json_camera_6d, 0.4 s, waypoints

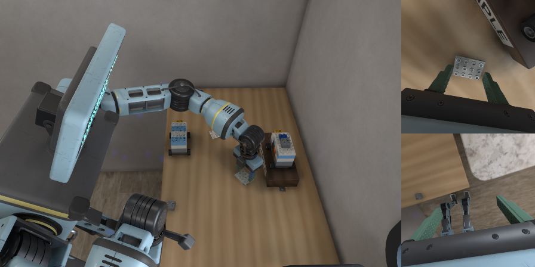R -109 299 769, 0 67 74, -6 74 -67, 110. L 177 156 1247, -1 68 74, 61 59 -53, 61. Base. Camera 1066, 0 -67 -74
{"right": {"position": [-0.109, 0.299, 0.769], "rotation": [0.998, 0.046, -0.041, -0.062, 0.740, -0.670], "gripper": 0.110}, "left": {"position": [0.177, 0.156, 1.247], "rotation": [0.792, -0.445, 0.418, 0.611, 0.588, -0.530], "gripper": 0.061}, "base": [0.000, 0.000, 0.000]}

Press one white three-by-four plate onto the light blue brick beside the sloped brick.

{"right": {"position": [-0.109, 0.299, 0.769], "rotation": [0.998, 0.047, -0.040, -0.062, 0.740, -0.670], "gripper": 0.110}, "left": {"position": [0.177, 0.169, 1.261], "rotation": [0.792, -0.446, 0.418, 0.611, 0.587, -0.531], "gripper": 0.021}, "base": [0.000, 0.000, 0.000]}
